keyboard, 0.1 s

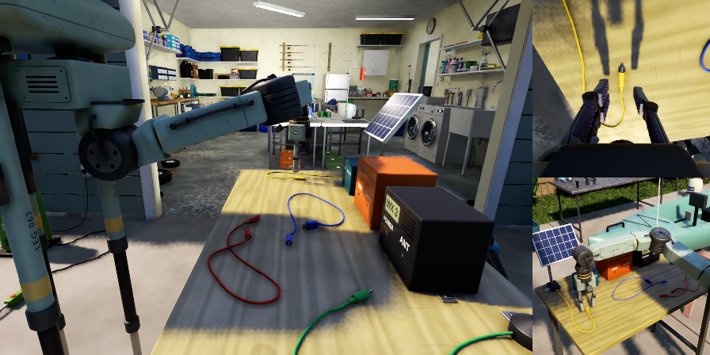R 113 263 1008, 0 100 1, -31 1 -95, 40. Base. Camera 1118, 0 29 96, 100 -1 0

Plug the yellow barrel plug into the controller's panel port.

> f9 x12
